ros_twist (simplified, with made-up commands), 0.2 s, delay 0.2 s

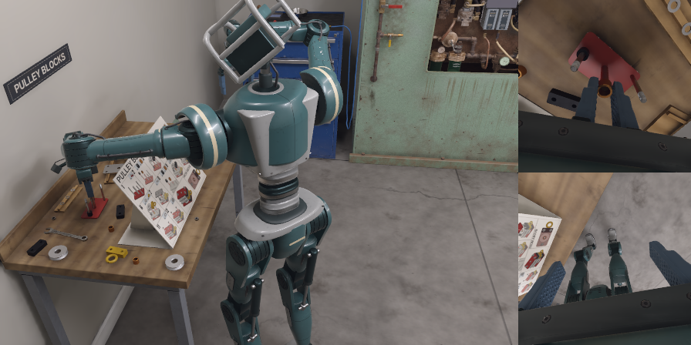R 396 -128 350, 0 0 -100, 0 -100 0, 110. L 482 461 83, 0 0 -100, 98 -22 0, 18. Base. Camera -981 703 1042, 69 -46 -56, -57 -82 -4

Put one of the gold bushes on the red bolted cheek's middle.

right_twist: {linear: {x: 0.000, y: 0.000, z: 0.000}, angular: {x: 0.00, y: 0.00, z: 0.00}}
right_gripper: {position: 0.110}
left_twist: {linear: {x: 0.001, y: 0.000, z: -0.100}, angular: {x: 0.00, y: 0.00, z: 0.00}}
left_gripper: {position: 0.010}
cmd_vel: {linear: {x: 0.000, y: 0.000}, angular: {z: 0.00}}
